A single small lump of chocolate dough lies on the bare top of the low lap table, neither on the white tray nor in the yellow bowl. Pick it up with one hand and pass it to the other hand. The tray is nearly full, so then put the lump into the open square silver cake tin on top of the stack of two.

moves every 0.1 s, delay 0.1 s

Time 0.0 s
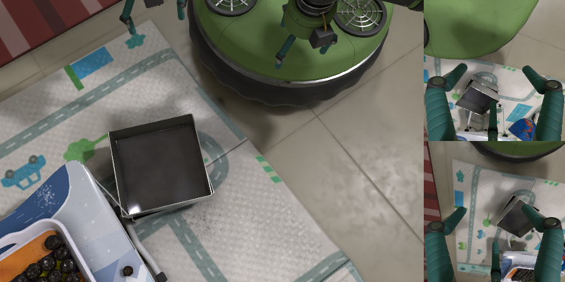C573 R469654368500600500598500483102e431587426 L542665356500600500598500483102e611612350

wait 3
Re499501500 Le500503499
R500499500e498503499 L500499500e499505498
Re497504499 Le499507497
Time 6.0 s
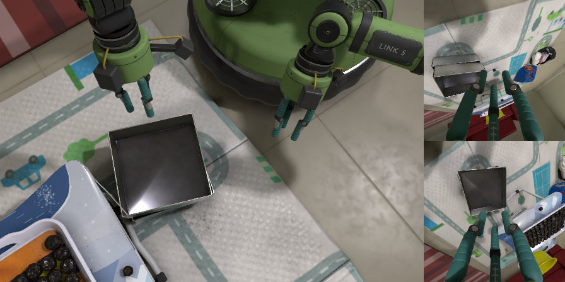C573 R467651316508594468562470427033e430630388 L536675312480583447582484445033e614623324

R496502441490523494500 L485497464480515502500
R496503442489523494500 L484496466480515502500
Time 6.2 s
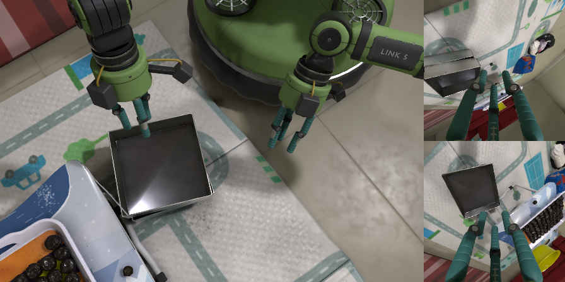C573 R466651306507592462552465422033e433632383 L534674306475576440577479440033e616624325

R496504442489523494500 L483495468480515503500
R496506442489523494500 L483495470481515503500
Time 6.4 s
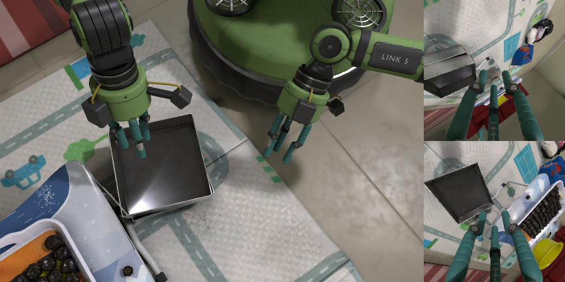C573 R465651297505590457540459418033e436633379 L531674301469569435572473437033e617625325

R496508442490523494500 L483494473481515503500
R495510443490523494500 L482493476481515503500
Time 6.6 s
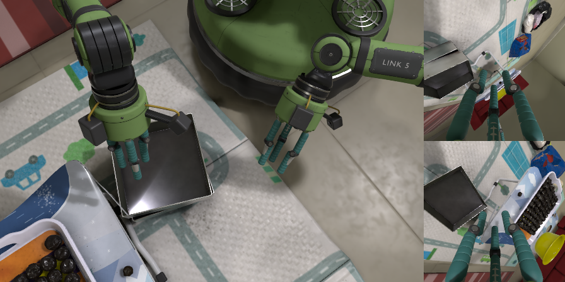C573 R465652288502587452529453416033e439634374 L528673296463562431568467434033e618626325

R494512443490523494500 L482492479480515503500
R494515444489523494500 L482492481480515503500
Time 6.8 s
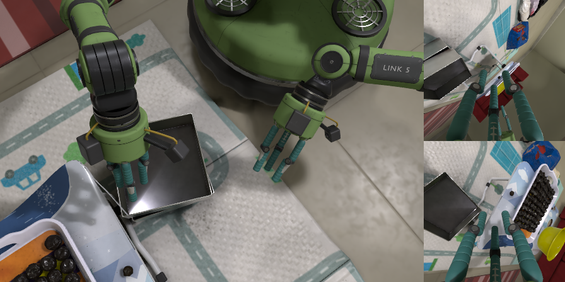C573 R464654279498585448516448416033e443635370 L526672292456554428563461433033e619627325

R493518446489523494500 L482491484480515503500
R493522449490522495500 L483492486481515502500
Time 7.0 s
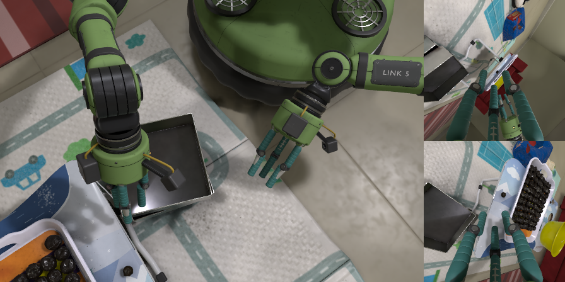C573 R463656270494582444504444417033e447636365 L523670289449545426558454432033e619629326

R493525454491520495500 L484491489481515502500e504508502
R494525463493515496500 L486493492484513502500
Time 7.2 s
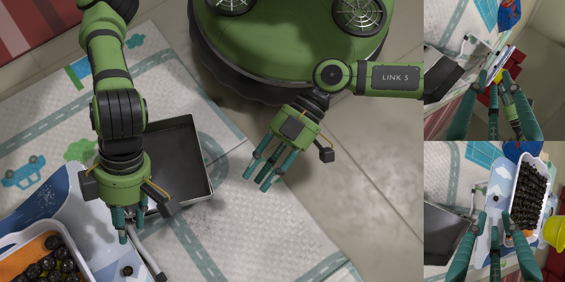C573 R461659262490580441493440421033e452637361 L520669286443536427553448433033e620630326

R495522472495510498500 L489494495486510502500
R497515483 L493496498491507501500
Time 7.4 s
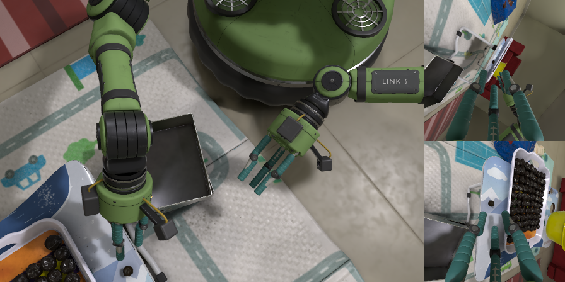C573 R460663256487578439485437424033e456638358 L518668285437529428548442434033e621631326

hold
hold
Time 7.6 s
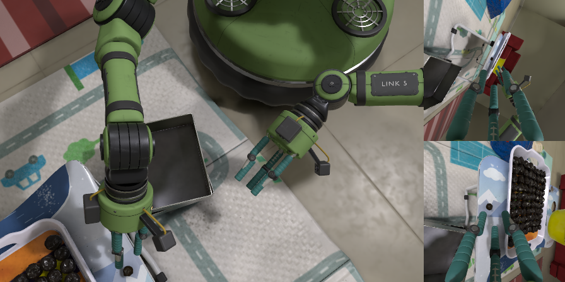C573 R460666254485577438483436425033e459638356 L517667285434525429547439436033e621633327

hold
R500501500
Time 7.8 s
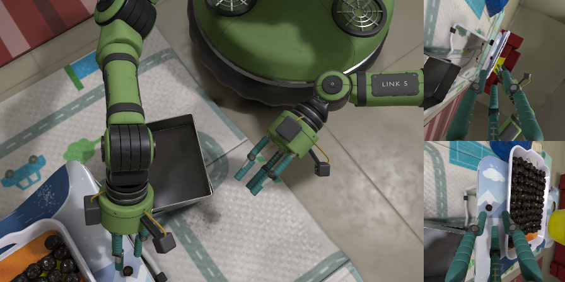C573 R460666253485577438482436425033e460639356 L516667285434524429546439436033e621633327

hold
R499504498
R498511493
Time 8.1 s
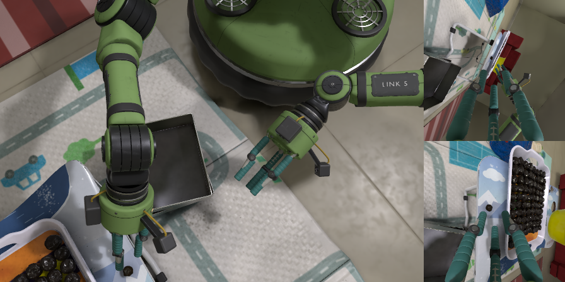C573 R460666253485577438482436425033e460639356 L516667285434524429546439436033e621633327

R498519488
R497525484
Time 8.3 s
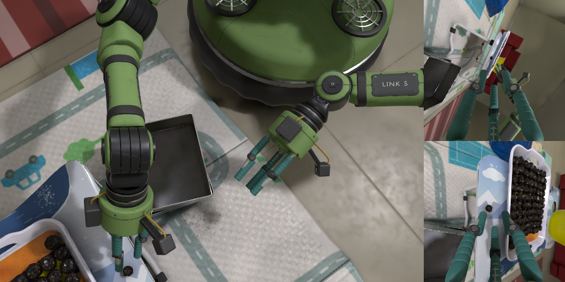C573 R460668252485577438482436425033e460639356 L516667285434524429546439436033e621633327

R497525483
R497522485
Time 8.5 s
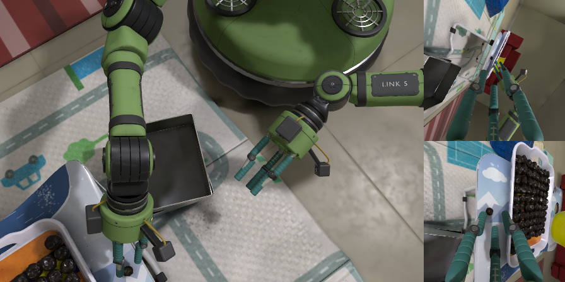C573 R459672250485577438482436425033e463639354 L516667285434525429546439436033e621633327

R498518488
R498516490
